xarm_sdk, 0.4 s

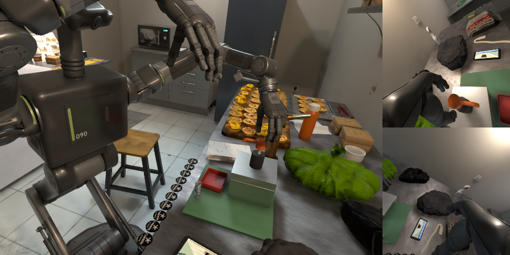R 435 45 501, 0 0 -100, 100 0 0, 96, tips 15 -12 123, 21 106 124, 4 106 125, -13 107 122, -28 104 102. L 515 361 252, 0 -1 -100, -80 60 0, 53, tips 15 -13 124, 23 -81 125, 6 -81 126, -10 -40 66, -22 -39 59. Base. Camera 716 -326 606, -53 71 -46, 78 62 7
right.set_servo_cartesian([434.7, 45.3, 501.4, -179.9, 0.0, 90.0])
right.set_gripper_position(850)
right.move_thumb(14.9, -12.1, 123.1)
right.move_index(21.1, 105.6, 124.2)
right.move_middle(3.9, 106.3, 125.3)
right.move_ring(-12.6, 106.7, 121.6)
right.move_little(-28.2, 104.4, 102.2)
left.set_servo_cartesian([514.8, 361.4, 252.2, -179.7, -0.2, -127.2])
left.set_gripper_position(468)
left.move_thumb(15.1, -13.2, 124.1)
left.move_index(23.5, -81.0, 125.1)
left.move_middle(6.3, -81.1, 125.5)
left.move_ring(-9.7, -40.3, 66.2)
left.move_little(-21.6, -39.4, 59.2)
base.move(0.0, 0.0, 0.0)

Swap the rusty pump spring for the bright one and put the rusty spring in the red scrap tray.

right.set_servo_cartesian([434.7, 45.5, 501.4, -179.9, 0.0, 90.0])
left.set_servo_cartesian([512.5, 359.8, 223.5, -179.7, -0.2, -127.2])
left.set_gripper_position(343)
left.move_thumb(15.2, -20.9, 124.2)
left.move_index(23.5, -72.6, 125.2)
left.move_middle(6.3, -72.5, 125.5)
left.move_ring(-10.6, -40.4, 65.9)
left.move_little(-21.3, -39.5, 60.0)
